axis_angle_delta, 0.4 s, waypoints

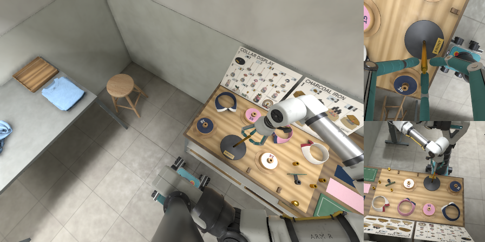R 427 -128 285, 0 0 -100, -98 17 0, 21, tips 0 -17 199, 14 9 199, -14 9 199. Base. Camera 62 25 1038, 29 21 -93, 58 -82 -1

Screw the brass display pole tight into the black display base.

position: 0.0 0.0 0.0; rotation: -0.51 0.44 0.74 0.1; gripper: 1.3; thumb: 0.0 0.5 0.0; index: -0.4 -0.3 0.0; middle: 0.3 -0.3 0.0
base: 0.0 0.0 0.0
